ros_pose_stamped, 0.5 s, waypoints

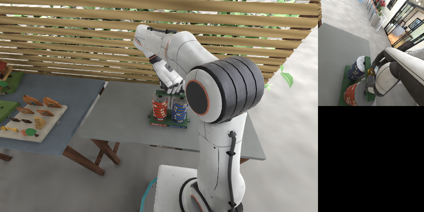R 504 160 259, 1 0 -100, -45 -89 0, 11, tips 23 43 154, 26 88 155, 9 64 89, -14 61 79, -31 59 72. Base. Camera 17 167 736, 63 8 -77, 12 -99 0
pose: {position: {x: 0.5042, y: 0.1597, z: 0.2592}, orientation: {x: -0.973, y: 0.232, z: -0.005, w: 0.001}}
gripper: {position: 0.0113}
thumb: {thumb_x: 0.0230, thumb_y: 0.0434, thumb_z: 0.1541}
index: {index_x: 0.0257, index_y: 0.0882, index_z: 0.1555}
middle: {middle_x: 0.0090, middle_y: 0.0638, middle_z: 0.0895}
ring: {ring_x: -0.0141, ring_y: 0.0613, ring_z: 0.0793}
little: {little_x: -0.0310, little_y: 0.0591, little_z: 0.0718}
base: {forward: 0.0000, left: 0.0000, turn_left: 0.000}

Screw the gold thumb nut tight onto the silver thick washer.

pose: {position: {x: 0.5052, y: 0.1613, z: 0.2592}, orientation: {x: -0.904, y: 0.428, z: 0.000, w: 0.003}}
gripper: {position: 0.0000}
thumb: {thumb_x: 0.0282, thumb_y: 0.0606, thumb_z: 0.1470}
index: {index_x: 0.0278, index_y: 0.0721, index_z: 0.1495}
middle: {middle_x: 0.0090, middle_y: 0.0638, middle_z: 0.0885}
ring: {ring_x: -0.0143, ring_y: 0.0617, ring_z: 0.0790}
little: {little_x: -0.0303, little_y: 0.0585, little_z: 0.0727}
base: {forward: 0.0001, left: -0.0001, turn_left: 0.000}
